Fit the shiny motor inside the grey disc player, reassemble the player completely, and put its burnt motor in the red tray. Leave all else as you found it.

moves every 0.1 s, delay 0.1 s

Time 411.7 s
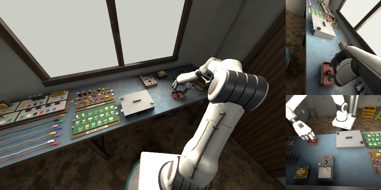C546 R573638393500600500405500532028t521540677i534590678m509590678r486559584l469557576e561547299 E504545

Rr500500505l500500504
Rm500499499r500500503l501500502
Rr500499504l501500502
R500498499t500497500i500503500m500503500l501500502
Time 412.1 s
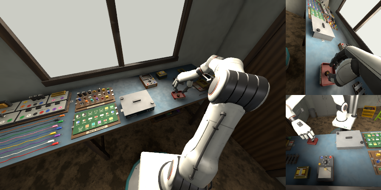C546 R573636393500600500405500532026t522542676i534590678m509590678r486558591l469556582e560546299 E504545

R499491495t500491500i500509500m500509500l501500502
R497484490t500486500i500514500m500514500
R495480481t500483500i500517500m500517500l501499501
R493479471500500499500t500487500i500513500m500514500
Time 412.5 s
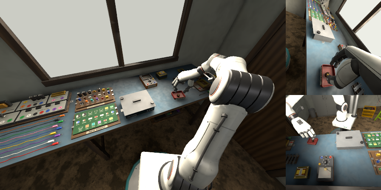C546 R572631390500600500405500532049t521531676i534602678m509601678r486557594l470556584e559545296 E504545

R491479462m500508500
R490479456
R490482455
R490485457
